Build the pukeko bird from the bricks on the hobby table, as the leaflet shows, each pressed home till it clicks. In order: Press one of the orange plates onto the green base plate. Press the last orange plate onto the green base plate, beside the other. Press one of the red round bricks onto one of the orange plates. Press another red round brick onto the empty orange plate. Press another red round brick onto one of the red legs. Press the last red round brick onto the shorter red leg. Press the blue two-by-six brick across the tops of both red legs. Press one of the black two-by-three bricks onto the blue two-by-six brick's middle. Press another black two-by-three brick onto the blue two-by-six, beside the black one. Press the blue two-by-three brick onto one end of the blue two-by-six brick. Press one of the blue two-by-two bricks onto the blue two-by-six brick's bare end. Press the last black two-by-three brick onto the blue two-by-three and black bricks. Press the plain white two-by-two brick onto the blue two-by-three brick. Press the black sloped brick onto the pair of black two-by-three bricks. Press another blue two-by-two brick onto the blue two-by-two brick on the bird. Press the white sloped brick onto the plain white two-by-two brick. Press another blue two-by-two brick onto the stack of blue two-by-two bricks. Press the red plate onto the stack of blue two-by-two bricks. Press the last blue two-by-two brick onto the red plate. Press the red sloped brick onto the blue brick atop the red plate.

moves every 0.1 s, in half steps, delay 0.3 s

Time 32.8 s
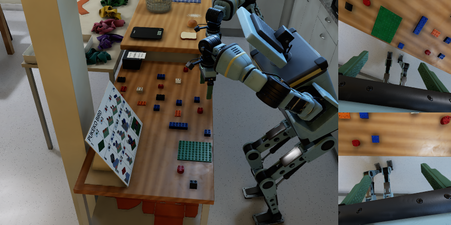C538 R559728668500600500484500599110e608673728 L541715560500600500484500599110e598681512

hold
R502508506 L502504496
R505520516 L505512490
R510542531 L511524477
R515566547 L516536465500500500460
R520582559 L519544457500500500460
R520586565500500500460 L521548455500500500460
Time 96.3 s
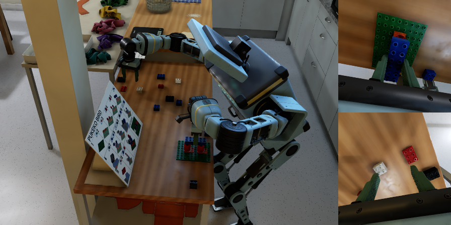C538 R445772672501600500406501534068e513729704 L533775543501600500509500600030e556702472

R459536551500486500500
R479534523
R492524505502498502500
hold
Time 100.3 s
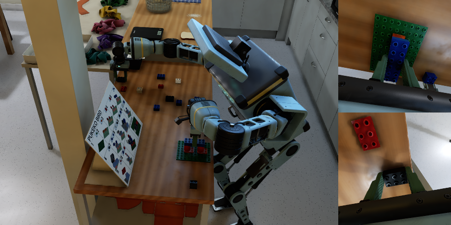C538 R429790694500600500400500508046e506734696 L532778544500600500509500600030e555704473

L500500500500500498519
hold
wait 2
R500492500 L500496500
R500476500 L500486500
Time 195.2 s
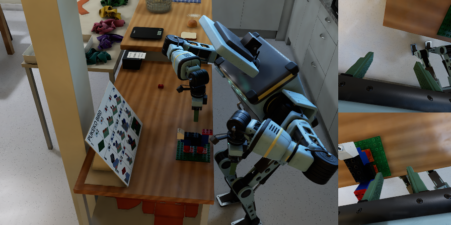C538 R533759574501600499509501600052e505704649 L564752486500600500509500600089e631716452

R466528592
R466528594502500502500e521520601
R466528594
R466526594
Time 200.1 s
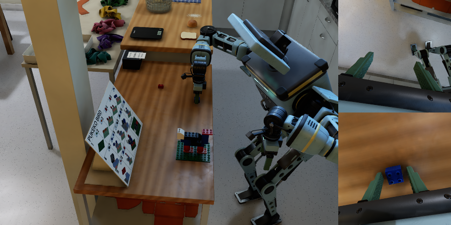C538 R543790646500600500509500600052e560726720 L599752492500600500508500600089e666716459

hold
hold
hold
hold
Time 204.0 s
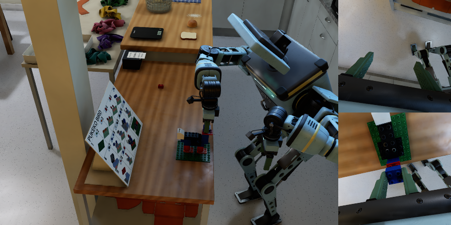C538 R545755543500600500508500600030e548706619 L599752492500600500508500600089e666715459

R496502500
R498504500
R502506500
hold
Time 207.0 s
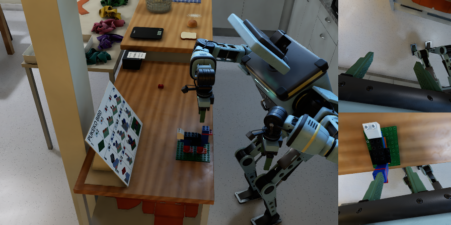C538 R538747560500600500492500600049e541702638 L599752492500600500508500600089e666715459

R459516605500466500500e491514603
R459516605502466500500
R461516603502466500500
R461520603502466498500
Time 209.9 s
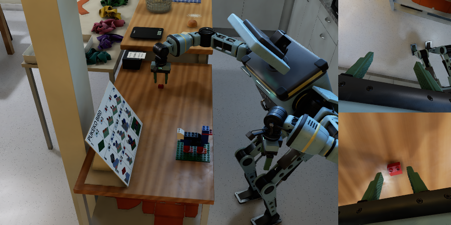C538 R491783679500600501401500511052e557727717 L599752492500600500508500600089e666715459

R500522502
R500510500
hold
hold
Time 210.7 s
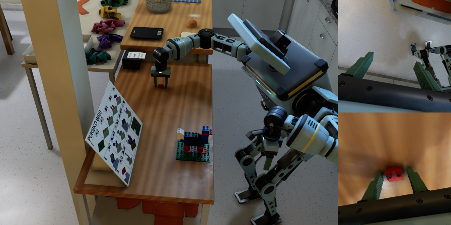C538 R491791680500600501400500509052e557729717 L599752492500600500508500600089e666715459

hold
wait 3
R500484498
R502464494500502500500e502484502
R510444473500508500500e496476496
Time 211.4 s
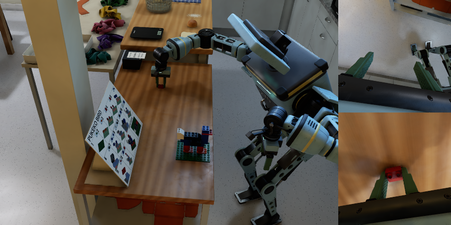C538 R491791680500600501400500508031e557729717 L599752492500600500508500600089e666715459

R521432449500516500500
R529434424500524500500
R534444412500530500500
R536452405500534500500
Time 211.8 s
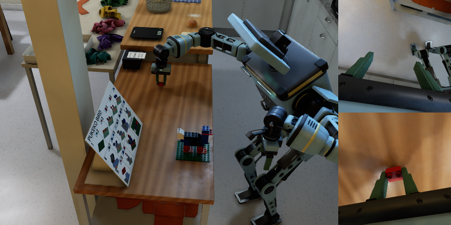C538 R492782676500600501401500512031e556725717 L599752492500600500508500600089e666715459

R538456403500536500500e469478462
R540460399500536498500
R540462399500534498500
R540466399500534500500
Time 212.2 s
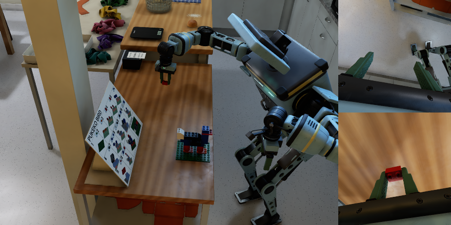C538 R499771660500600501405499531031e553723713 L599752492500600500508500600089e666715459

R538468399500536500500e470478442
R540470399498536500500e470476436
R539472397498534500500e472478432
R541472395500534500500e473474422
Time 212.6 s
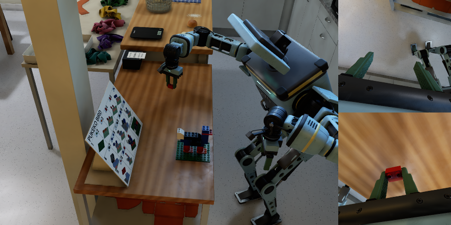C538 R507763638501600502416500555031e546719702 L599752492500600500508500600089e666715459

R541472395500536500500
R541476397500536500500
R541476397498536500500
R539478397498534500500e492474412
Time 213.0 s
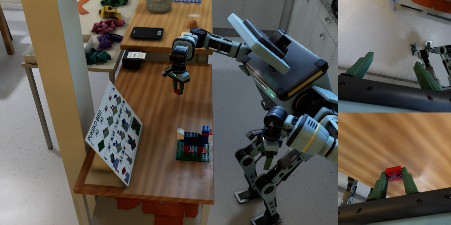C538 R516757616501600501433500574031e540713687 L598752492500600500508500600089e666715459

R541478397498534498500e498472408
R541480397498534500500e504474408
R541482395498534500500
R541482395500534500500
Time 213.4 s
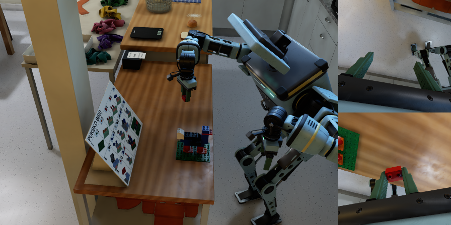C538 R525751594502600501455500589031e536708668 L599752492500600500508500600089e666715459

R541484395500536500500
R541488395498536500500
R541490397498534500500e536486403
R538498403498528500500e540488407
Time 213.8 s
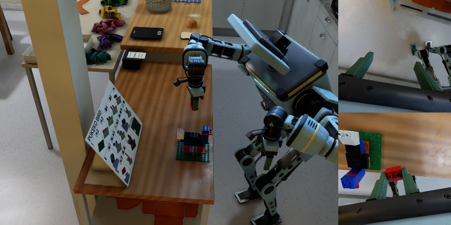C538 R534747571503600501479500598031e538704647 L599752492500600500508500600089e666716459

R533506418498522500500
R521518451498512500500
R507524482
R500516498
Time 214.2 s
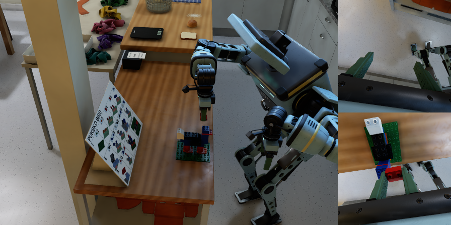C538 R542745550504600500503500600031e546701626 L599752492500600500508500600089e666715459

hold
R500500500
hold
R498502500
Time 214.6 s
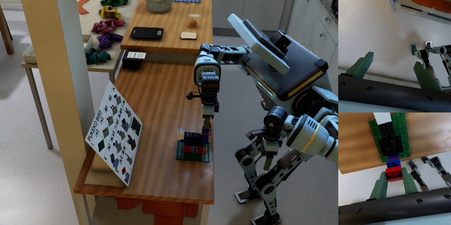C538 R545749543504600499509501600031e548703620 L598752492500600500508500600089e666715459

R498506500
R496510500
R496510500
R494508502
R496506502
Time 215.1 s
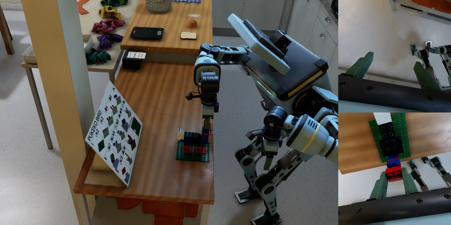C538 R545750543504600499508501600031e548704620 L599752492500600500508500600089e666715459

R496504500
R496502500
R494502500
R498504500
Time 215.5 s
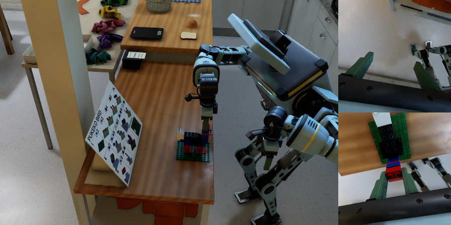C538 R544751543504600499508501600031e548705620 L599752492500600500508500600089e666715459

R502506500
hold
hold
hold
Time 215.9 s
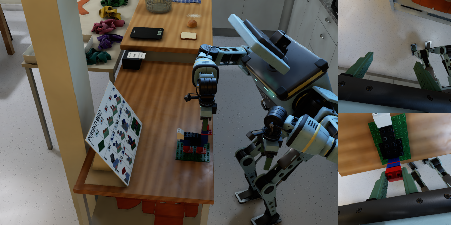C538 R543751543504600499508501600031e547705620 L599752492500600500508500600089e666715459

R500514500
R500522500
R500522500
R500520500502500500500
R500512500
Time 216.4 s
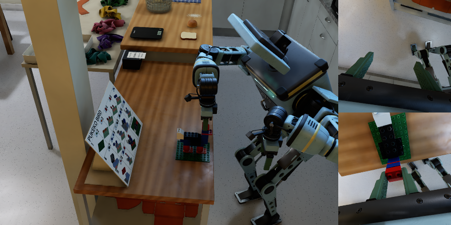C538 R544752543503600498508501600031e547706620 L599752492500600500508500600089e666715459

R500504500
R500502500
hold
hold
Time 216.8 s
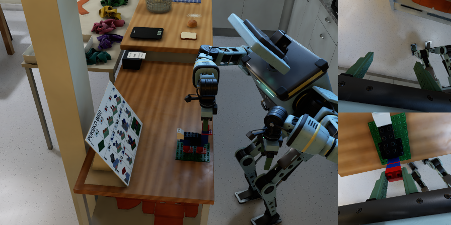C538 R544752543503600499508501600031e547706620 L599752492500600500508500600089e666715459

R500502500500500500518
hold
hold
hold
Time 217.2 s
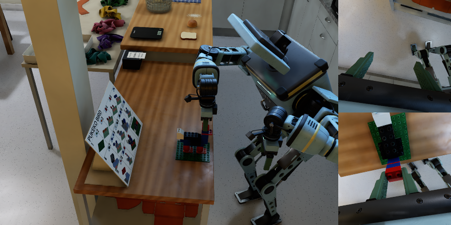C538 R544752543503600499508501600031e547706620 L599752492500600500508500600089e666715459

R500492500
R500478500
R503460508
R508442524500500502500e501462520
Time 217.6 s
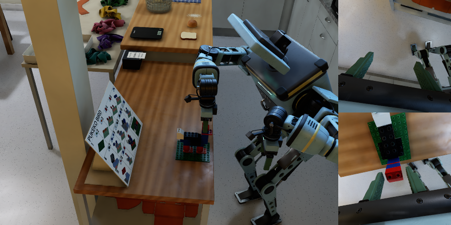C538 R544752543504600499509501600049e547706620 L599752492500600500508500600089e666715459

R515440547500500502540e493454545
R523452571500500502540e480466567
R528468584500500502540e475478580
R530478590502500500540e477484584
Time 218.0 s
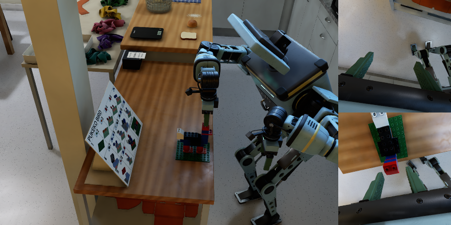C538 R545743546502600499508501600049e548701622 L598752492500600500508500600089e666715459

R530486588502500500536e483484579
R527494580
R522502563
R513508541502500500500
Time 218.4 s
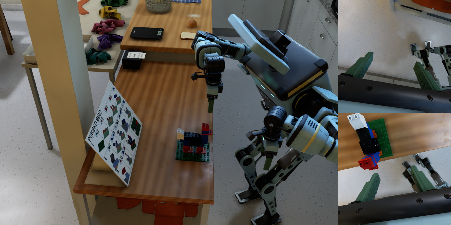C538 R551736565501600499508501600076e543695638 L599752492500600500508500600089e666715459

R507508520
R503506508
R500502502500500500500
R500500500
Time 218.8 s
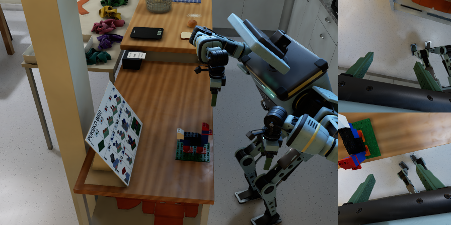C538 R555737576500600500508500600090e541694650 L599752492500600500508500600089e666715459

hold
hold
hold
hold
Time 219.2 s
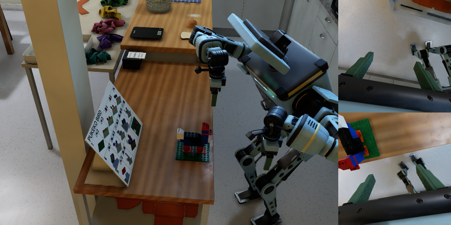C538 R555737577500600500508500600090e541695651 L599752492500600500508500600089e666715459

hold
hold
hold
hold
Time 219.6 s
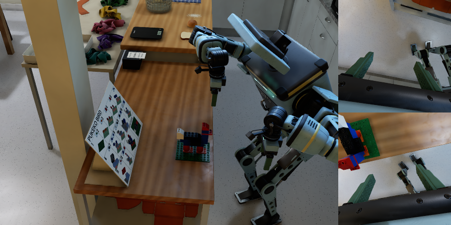C538 R555737577500600500508500600090e541695651 L599752492500600500508500600089e666715459

hold
hold
hold
hold
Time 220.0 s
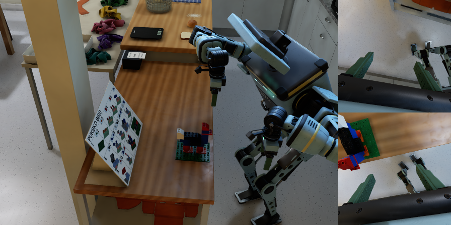C538 R555737577500600500508500600090e541695651 L599752492500600500508500600089e666715459

done
